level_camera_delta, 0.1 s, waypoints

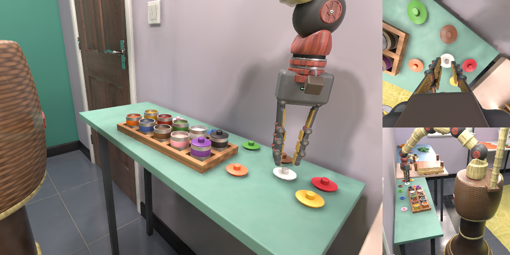R 221 220 439, 0 100 0, 98 0 -22, 27. Camera 275, 1 35 94, 100 -4 0

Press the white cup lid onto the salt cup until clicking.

R500500500500500500500
